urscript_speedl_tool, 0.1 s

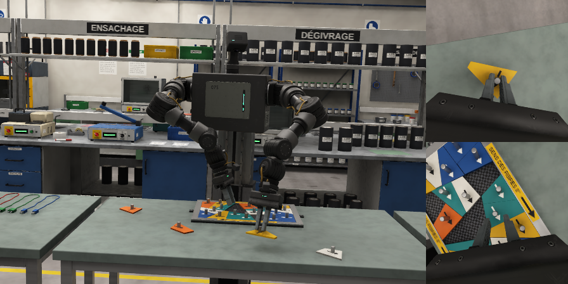R 94 512 1893, 36 92 -13, -39 2 -92, 28. L 185 508 1553, -19 91 -36, -89 0 46, 12. Base. Camera 581, 0 14 99, 100 -4 0

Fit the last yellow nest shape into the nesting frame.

speedl(in_tool([-0.194, 0.078, -0.076, -0.27, -0.25, 0.98]), a=5) # right
rq_move(189) # right
speedl(in_tool([-0.186, 0.108, -0.087, 0.43, -0.03, -1.01]), a=5) # left
rq_move(255) # left
set_base([0.000, 0.000, 0.00])
